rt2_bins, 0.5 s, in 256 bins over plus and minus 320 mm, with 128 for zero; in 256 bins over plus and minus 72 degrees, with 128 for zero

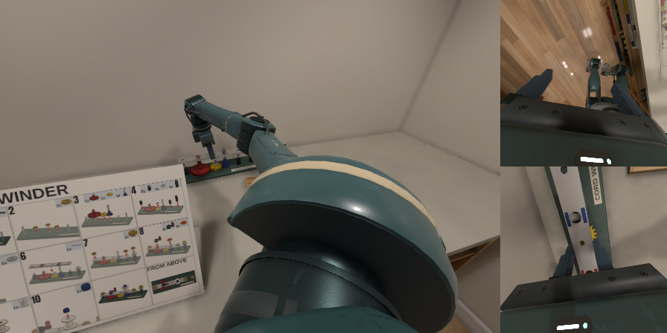R 496 -638 92, -5 -17 -98, -70 71 -9, 36. L 306 294 338, 0 0 -100, 0 -100 0, 110. Base. Head -66 34. Camera 66 -81 492, 34 -75 -56, -91 -41 0

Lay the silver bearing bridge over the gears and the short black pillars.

0 128 128 126 128 128 128 196 128 128 128 128 128 128 0 128 128 128 128 128
